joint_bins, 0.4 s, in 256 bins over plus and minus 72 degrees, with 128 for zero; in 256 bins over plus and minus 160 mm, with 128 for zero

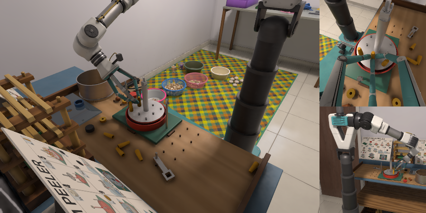R joints 35 59 -55 77 111 -79 8, 424 -341 92, -22 65 -73, 95 -1 -30, 7, tips 0 -11 198, 11 7 199, -6 3 197. Torso joints 540. Base. Camera 866 172 567, -60 -53 -60, -65 76 -2

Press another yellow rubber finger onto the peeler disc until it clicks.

128 128 128 127 128 128 128 0 128 128 128 128 128 128 128 128 128 128 128 128 128
